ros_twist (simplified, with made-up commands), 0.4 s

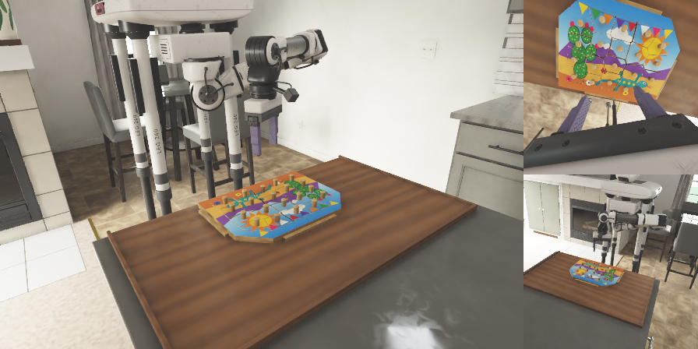R 577 -10 1081, 0 0 -100, 46 -89 0, 79. Base. Camera 1248 -471 1358, -76 51 -40, 57 82 -4

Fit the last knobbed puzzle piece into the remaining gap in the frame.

twist: {linear: {x: -0.062, y: 0.003, z: 0.073}, angular: {x: 0.01, y: 0.00, z: 0.01}}
gripper: {position: 0.110}
cmd_vel: {linear: {x: 0.000, y: 0.000}, angular: {z: 0.000}}
